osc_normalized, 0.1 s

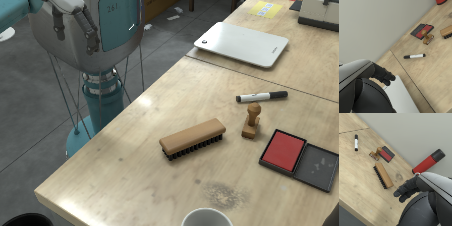R 360 -383 204, 0 1 -100, 100 -4 0, 83, tips 15 -2 124, 21 96 126, 4 95 125. L 409 -18 217, 0 0 -100, -100 0 0, 96, tips 15 12 123, 21 -106 124, 4 -106 125. Camera 859 -797 536, -41 63 -66, 85 53 -1

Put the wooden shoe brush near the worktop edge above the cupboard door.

[0.045, -0.070, -0.112, 0.015, -0.004, -0.060, -0.32, 0.000, 0.086, 0.000, 0.000, -0.062, 0.007, 0.000, -0.034, 0.000, 0.000, 0.000, 0.000, 0.000, 0.000, 0.000, -1.00, 0.000, 0.000, 0.000, 0.000, 0.000, 0.000, 0.000, 0.000, 0.000]
